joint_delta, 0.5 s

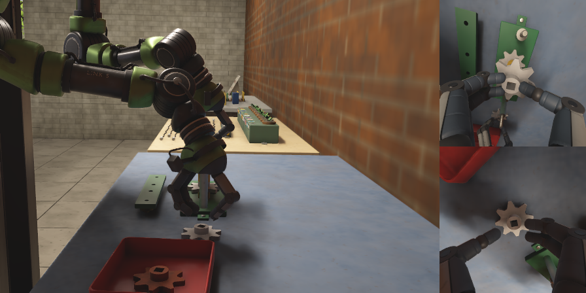R joints -9 -19 101 -33 -55 -123, 380 -226 38, 0 0 -100, -81 58 0, 35, tips 0 -26 129, 12 25 131, -12 26 131. L joints -42 -12 109 -31 -71 -128, 380 28 123, 0 0 -100, 99 13 0, 18, tips 0 17 128, 12 -19 131, -12 -18 130. Torso joints 815. Base. Camera 388 -1014 320, 3 98 -18, 100 -2 2

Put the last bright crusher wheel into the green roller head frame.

R495512443471530550499t500500500i500500500m500500500 L504506405490580536485t500494497i500508496m500507496 B500500500
